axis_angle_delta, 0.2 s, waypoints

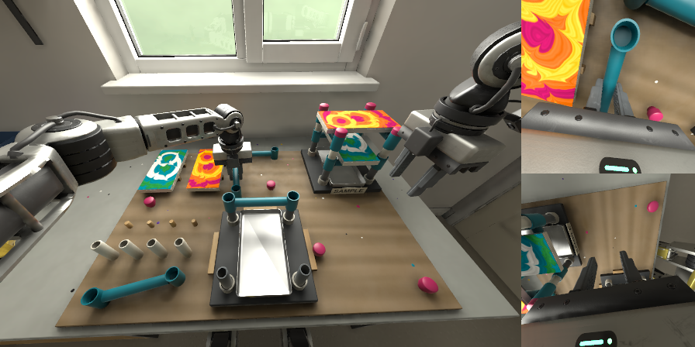R 344 -300 209, -1 0 -100, -99 -10 1, 42. L 537 65 39, 0 0 -100, 9 -100 0, 20. Base. Head -2 45. Camera 122 -3 462, 71 -3 -71, -4 -100 0

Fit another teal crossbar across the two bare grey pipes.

right position: -0.1 0.0 0.0; rotation: 0.01 -0.01 -1.00 0.5
left position: 0.0 0.0 8.0; rotation: -0.69 0.72 0.09 0.6; gripper: 0.0
